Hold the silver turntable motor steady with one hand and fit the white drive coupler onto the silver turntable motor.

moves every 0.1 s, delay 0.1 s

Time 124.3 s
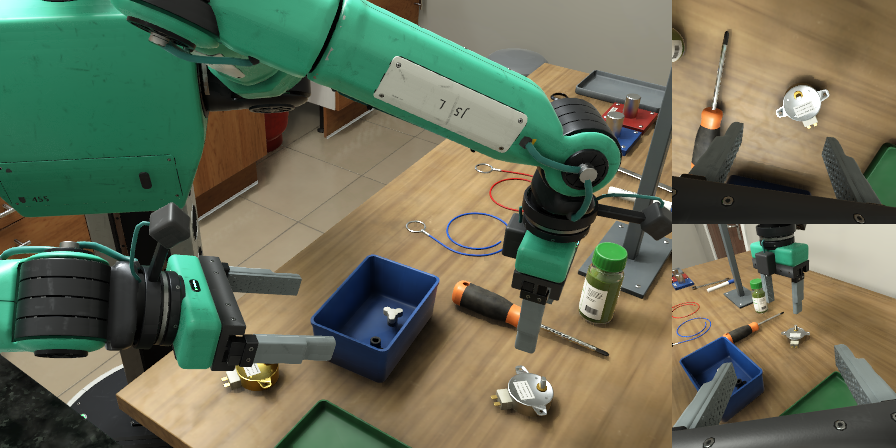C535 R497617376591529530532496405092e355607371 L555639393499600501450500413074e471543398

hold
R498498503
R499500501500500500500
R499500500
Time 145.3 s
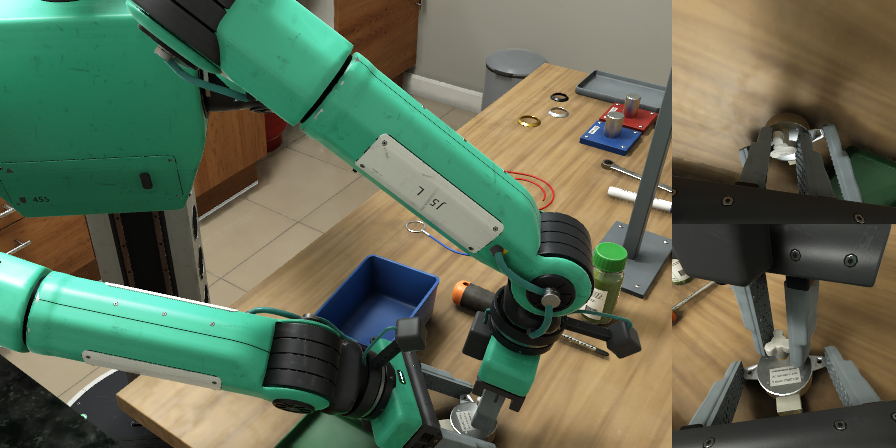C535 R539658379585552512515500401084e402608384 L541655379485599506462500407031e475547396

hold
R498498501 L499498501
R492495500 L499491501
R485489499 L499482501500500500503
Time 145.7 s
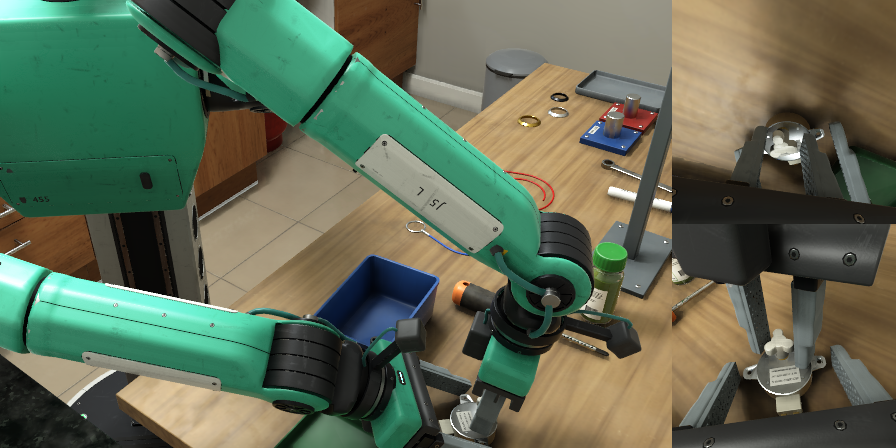C535 R539658379585552512515500401085e402608384 L541654379485599506462500407032e475547396

R476478498 L497471501500501499500
R469469498500500500503 L496466501499503498540
R467464497 L493472501495511492500
R468465498500500500504 L491483501493518487500e469485515
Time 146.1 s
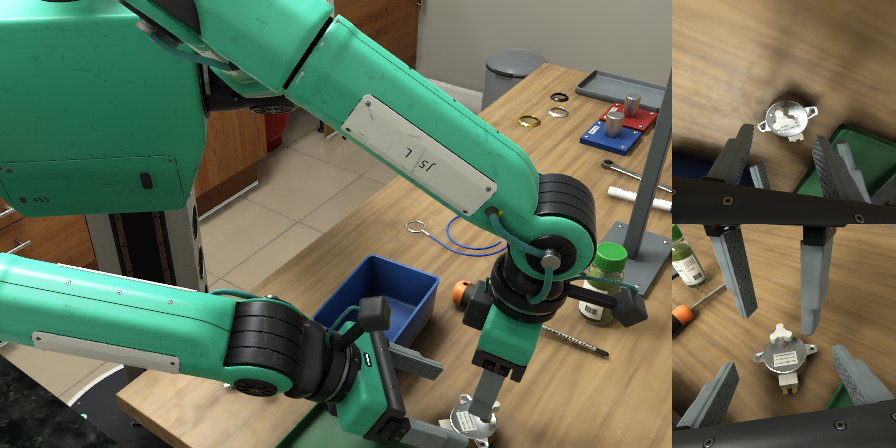C535 R529649377585552512514499401088e394599379 L540643379487599505459500409067e470542399

R468464498 L493492501495515489500e478491510
R469465497
R481477498
R493491500
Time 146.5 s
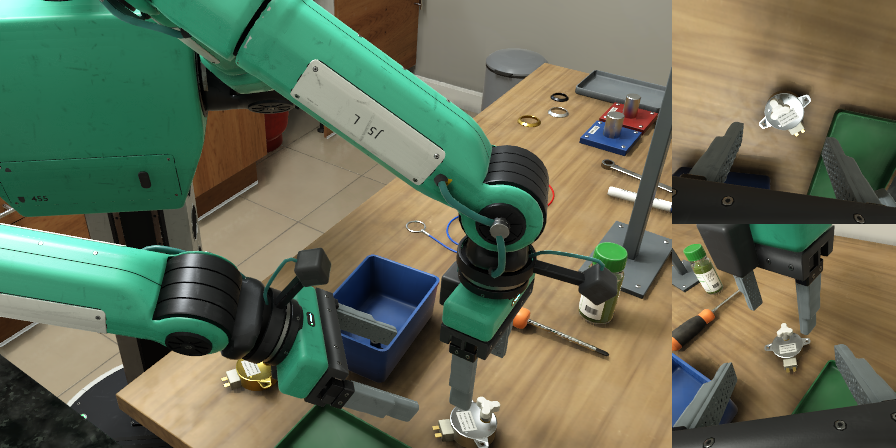C535 R516635376585552511514499401092e380586375 L538640379500600500445500417074e462537404

hold
hold
hold
hold
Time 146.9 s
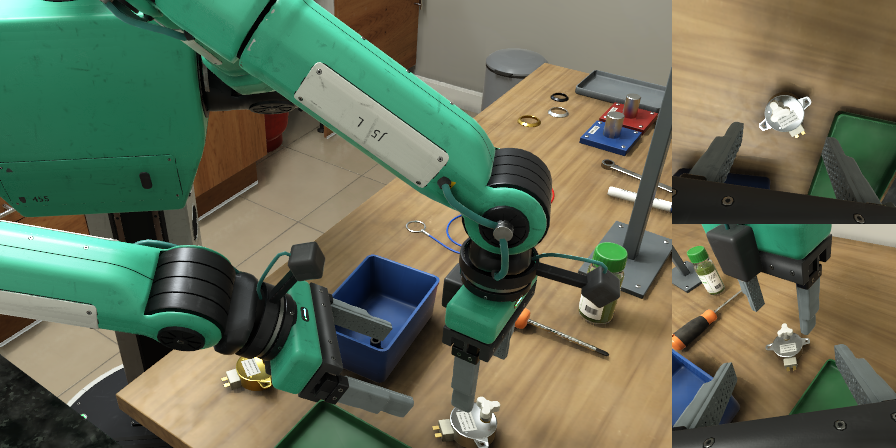C535 R516634376585552512514500401092e379584375 L538641379500600501445500417074e462537404

L498499501
L498498501
L498498501
hold
hold
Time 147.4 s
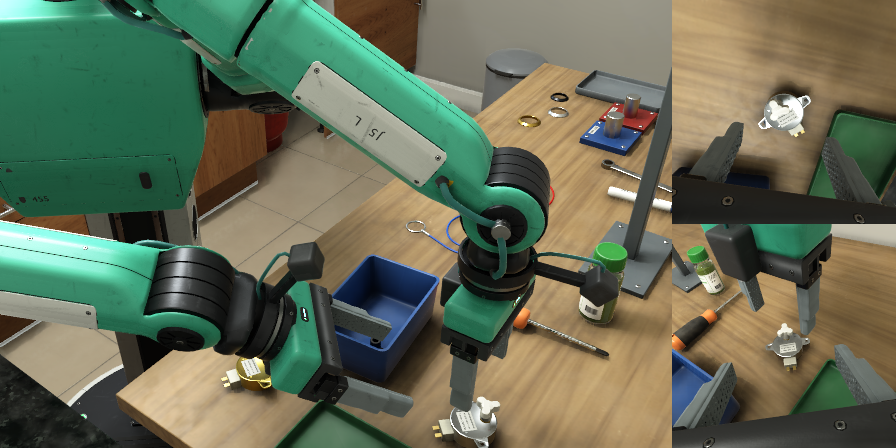C535 R516634376585552512514500401092e379584375 L538640379500600501445500417074e461537404

hold
L499518501
L500535501499500500500
L500539502
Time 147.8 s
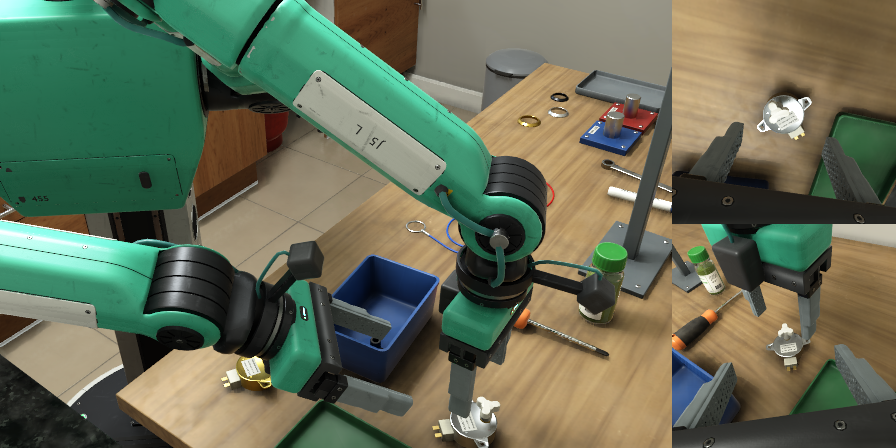C535 R516634376585552512514500401092e379584375 L538645379500600501445500417074e462538403

L500531502
L499523502
L499516501
L499508501
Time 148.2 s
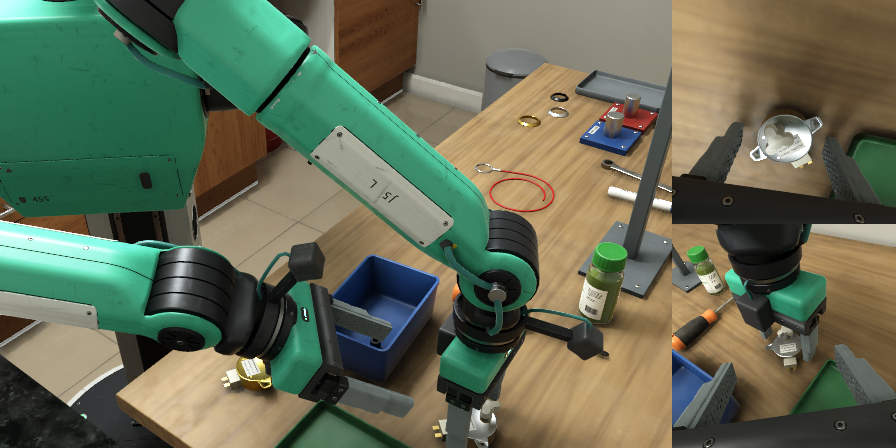C535 R516634376585552512514500401092e379584375 L538658379500600500445500417074e467544398

hold
L499499501
hold
L499499501500500500468
hold
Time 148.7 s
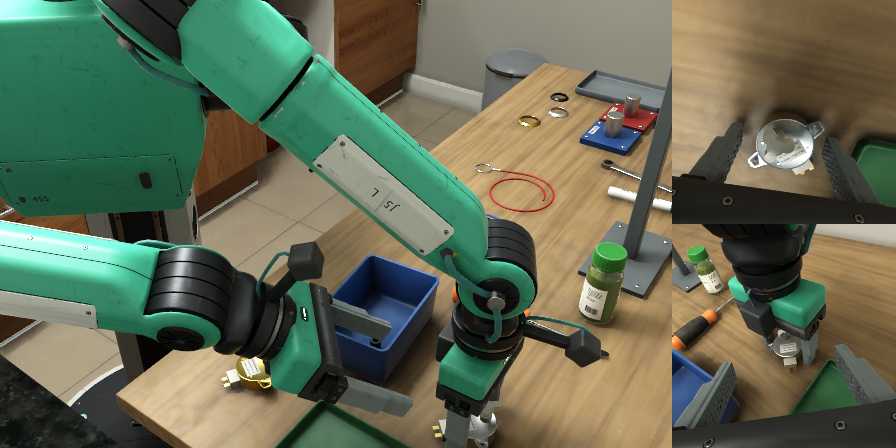C535 R516634376585552512514500401092e378584375 L538660379500600500445500417074e468546397

hold
hold
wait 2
L502495502500500499490
L506493505
